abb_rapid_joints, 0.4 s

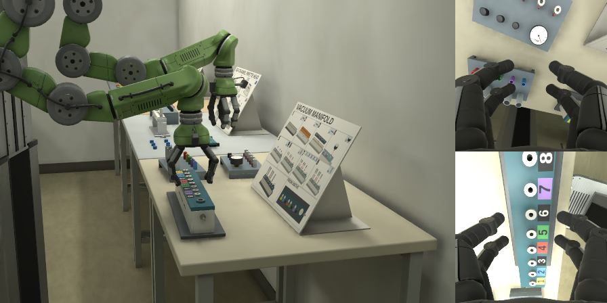R joints -20 -27 73 58 133 130 -43, 439 -72 953, 2 -1 -100, -96 -27 -2, 68, tips 18 -42 146, 18 42 146, -18 42 146, -18 -42 147. L joints 16 -13 78 46 121 147 -131, 491 315 1031, -1 0 -100, 56 -83 0, 45, tips 18 31 147, 18 -30 147, -18 -30 147, -18 30 147. Torso joints 819. Base. Camera 634 -1548 1384, -7 97 -23, 100 7 0
T_ROB_R: MoveAbsJ [-19.8,-27.1,73.5,57.8,132.6,129.6,-42.7], vmax, fine, tool0;
T_ROB_R: g_MoveTo 67.7;
T_ROB_R: Set_thumb [18.4,-42.1,146.4];
T_ROB_R: Set_index [18.4,41.6,146.3];
T_ROB_R: Set_middle [-18.4,42.0,146.2];
T_ROB_R: Set_ring [-18.4,-41.7,146.6];
T_ROB_L: MoveAbsJ [16.1,-12.9,78.4,46.3,121.1,146.6,-131.1], vmax, fine, tool0;
T_ROB_L: g_MoveTo 44.9;
T_ROB_L: Set_thumb [18.4,30.5,146.8];
T_ROB_L: Set_index [18.4,-30.4,146.6];
T_ROB_L: Set_middle [-18.4,-30.4,146.6];
T_ROB_L: Set_ring [-18.4,30.4,146.6];
Set_torso [818.8];
Set_base [0.0,0.0,0.0];

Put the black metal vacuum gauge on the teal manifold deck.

T_ROB_R: MoveAbsJ [-10.1,-25.8,81.2,49.8,131.5,131.5,-53.7], vmax, fine, tool0;
T_ROB_R: g_MoveTo 68.2;
T_ROB_R: Set_thumb [18.4,-42.3,146.4];
T_ROB_R: Set_index [18.4,42.4,146.3];
T_ROB_R: Set_middle [-18.4,42.3,146.2];
T_ROB_R: Set_ring [-18.4,-42.4,146.6];
T_ROB_L: MoveAbsJ [15.8,-5.8,66.0,51.9,120.3,147.3,-100.7], vmax, fine, tool0;
T_ROB_L: g_MoveTo 45.5;
T_ROB_L: Set_thumb [18.4,30.7,146.8];
T_ROB_L: Set_index [18.4,-30.8,146.7];
T_ROB_L: Set_middle [-18.4,-30.8,146.7];
T_ROB_L: Set_ring [-18.4,30.8,146.7];
Set_torso [814.6];
Set_base [0.2,0.0,0.0];
